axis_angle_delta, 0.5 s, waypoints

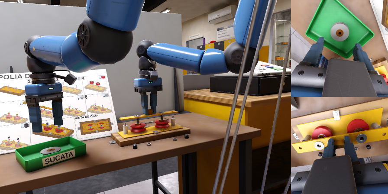R 472 -128 99, 0 0 -100, -40 -92 0, 24. L 579 205 103, 0 0 -100, 37 -93 0, 70. Base. Camera -65 460 245, 68 -72 -12, -73 -68 -5

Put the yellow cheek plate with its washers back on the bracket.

right position: 0.0 0.0 -0.7; gripper: 0.0
left position: 0.0 0.0 0.0
base: 0.0 0.0 0.0
